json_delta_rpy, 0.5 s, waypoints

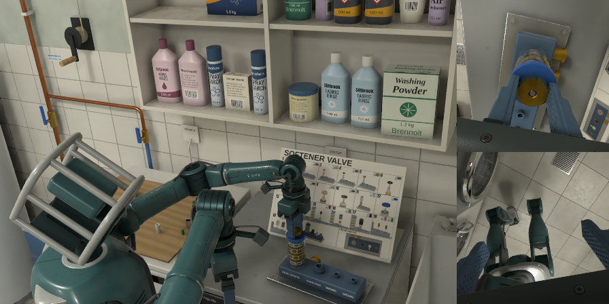R 311 -165 345, 0 0 -100, 0 -100 0, 110. L 584 226 171, 0 0 -100, 73 68 0, 33. Base. Camera 212 -1007 1092, 14 88 -45, 98 -20 -9

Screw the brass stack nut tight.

{"right": {"position": {"x": 0.0, "y": -0.1, "z": 0.0}}, "left": {"position": {"x": -0.2, "y": -0.1, "z": 0.1}, "rotation": {"roll": 0.0, "pitch": 0.0, "yaw": -43.2}, "grip": 0.21}, "base": {"forward": -0.2, "left": 0.1, "turn_left": 0.0}}
